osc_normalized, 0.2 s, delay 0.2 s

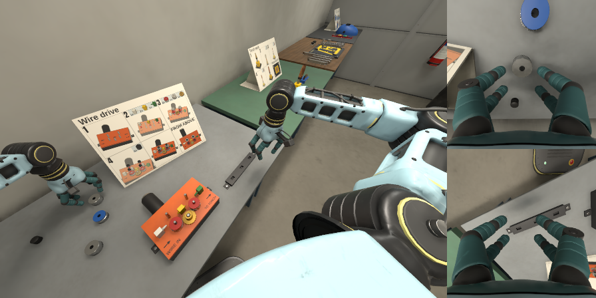R 372 -350 151, 0 0 -100, 1 100 0, 44, tips 18 -30 131, 19 30 131, -19 30 131, -19 -29 131. L 579 283 52, -1 0 -100, -40 92 1, 48, tips 19 32 131, 19 -32 131, -19 -32 131, -19 32 131. Base. Camera 123 -39 573, 58 -32 -75, -48 -88 0

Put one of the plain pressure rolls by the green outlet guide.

[0.000, 0.000, 0.000, 0.000, 0.000, 0.000, 0.22, 0.000, 0.000, 0.000, 0.000, 0.000, 0.000, 0.000, 0.000, 0.000, 0.000, 0.000, 0.000, 0.001, 0.002, -0.055, -0.004, -0.004, 0.008, 0.36, 0.000, -0.056, 0.000, 0.000, 0.054, -0.001, 0.000, 0.058, 0.000, 0.000, -0.058, 0.000, 0.000, 0.000, 0.000]
